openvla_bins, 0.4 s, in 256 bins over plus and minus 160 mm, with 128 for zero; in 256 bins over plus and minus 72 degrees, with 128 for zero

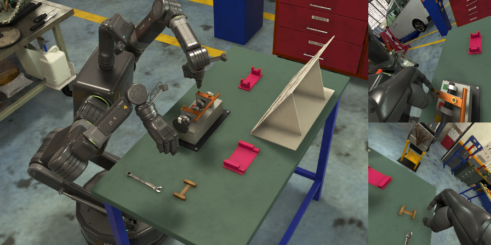R -50 90 1509, 7 74 67, 73 42 -54, 10, tips 15 29 125, 15 65 126, 6 44 74, -10 40 66, -21 39 59. L 56 -155 1816, 6 73 68, 20 65 -73, 2, tips 15 -35 123, 16 -57 124, 7 -46 62, -10 -43 56, -22 -41 51. Camera 2119, -7 -74 -67

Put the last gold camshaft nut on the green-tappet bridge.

128 128 128 128 128 128 27 128 128 128 128 128 128 128 128 128 128 128 128 128 128 128 129 136 134 128 128 127 0 128 128 128 128 128 128 128 128 128 128 128 128 128 128 128
